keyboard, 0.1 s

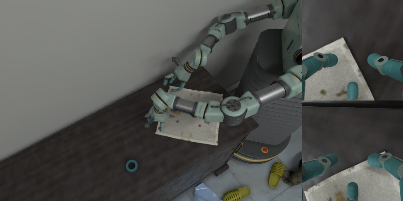R 19 1015 716, -62 78 -9, 77 63 12, 50, tips 0 -33 147, 29 17 147, -28 16 147. L -55 1022 489, -14 99 2, -98 -14 16, 50, tips 0 33 146, 28 -17 146, -28 -16 146. Camera 1908, -7 85 52, 100 9 0

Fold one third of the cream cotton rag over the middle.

R> d1 f7 s1 j1 L> a1 f8 s1 x1
